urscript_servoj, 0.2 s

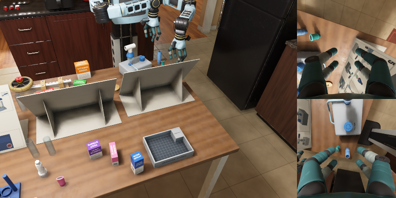R joints 95 13 -82 100 -84 99 76, 384 30 1095, -1 -1 -100, -98 -21 1, 50, tips 19 -33 131, 19 33 131, -19 33 131, -19 -33 131. L joints 89 20 -87 64 -91 92 58, 578 113 1027, -1 -1 -100, 97 24 -1, 42, tips 18 29 131, 19 -29 131, -19 -29 131, -19 29 131. Torso joints 754. Base. Camera 1576 -543 1731, -68 32 -66, 40 91 3
servoj([1.6524, 0.2225, -1.4249, 1.7460, -1.4610, 1.7222, 1.3269]) # right
rq_move(142) # right
set_thumb([0.019, -0.033, 0.131]) # right
set_index([0.019, 0.033, 0.131]) # right
set_middle([-0.019, 0.033, 0.131]) # right
set_ring([-0.019, -0.033, 0.131]) # right
servoj([1.5541, 0.3532, -1.5157, 1.1191, -1.5945, 1.6057, 1.0097]) # left
rq_move(159) # left
set_thumb([0.018, 0.029, 0.131]) # left
set_index([0.019, -0.029, 0.131]) # left
set_middle([-0.019, -0.029, 0.131]) # left
set_ring([-0.019, 0.029, 0.131]) # left
set_torso([0.754])
set_base([0.000, 0.000, 0.0000])

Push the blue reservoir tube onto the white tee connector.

servoj([1.6024, 0.0411, -1.4898, 1.6550, -1.5361, 1.6496, 1.1792]) # right
rq_move(141) # right
servoj([1.5272, 0.3595, -1.5297, 1.1077, -1.6143, 1.5692, 0.9923]) # left
rq_move(158) # left
